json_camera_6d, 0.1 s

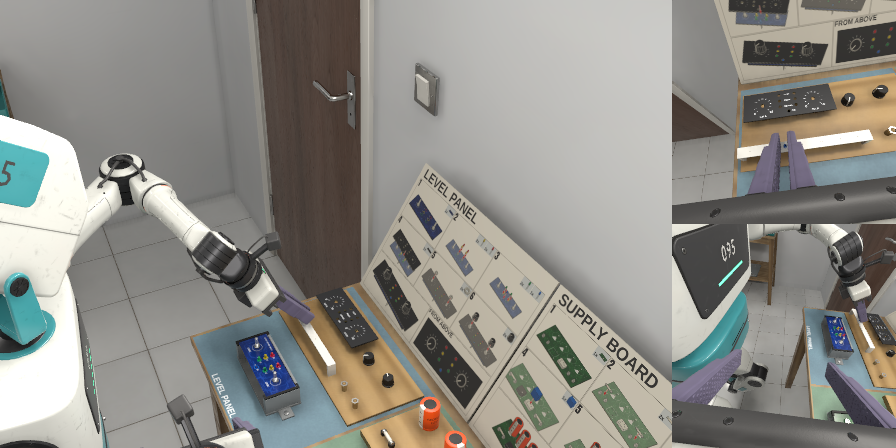R -207 311 1085, -28 8 96, 93 -23 30, 128. L -62 175 1489, 58 48 66, 42 52 -75, 11. Camera 1056, -2 -82 -58
{"right": {"position": [-0.207, 0.311, 1.085], "rotation": [-0.248, -0.969, 0.011, 0.926, -0.234, 0.295], "gripper": 0.128}, "left": {"position": [-0.062, 0.175, 1.489], "rotation": [0.702, -0.705, -0.098, 0.417, 0.519, -0.746], "gripper": 0.011}}

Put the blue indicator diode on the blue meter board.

{"right": {"position": [-0.207, 0.311, 1.085], "rotation": [-0.248, -0.969, 0.011, 0.926, -0.234, 0.295], "gripper": 0.128}, "left": {"position": [-0.062, 0.175, 1.488], "rotation": [0.702, -0.705, -0.098, 0.417, 0.519, -0.746], "gripper": 0.006}}
